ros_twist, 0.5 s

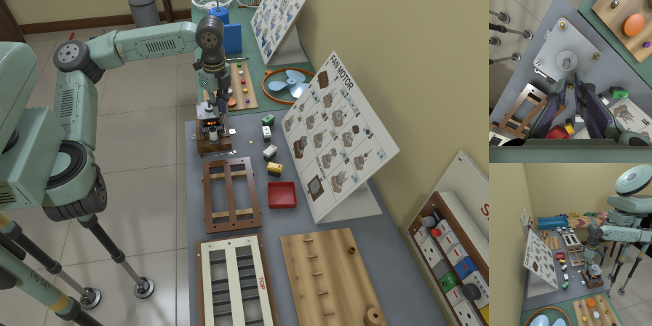R 576 316 132, 0 0 -100, 78 63 0, 14. Base. Camera 571 -477 770, 6 66 -75, 99 -14 -4

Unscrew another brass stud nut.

twist: {linear: {x: 0.013, y: 0.001, z: 0.001}, angular: {x: -0.01, y: 0.00, z: -2.17}}
gripper: {position: 0.014}
cmd_vel: {linear: {x: 0.000, y: 0.000}, angular: {z: 0.000}}
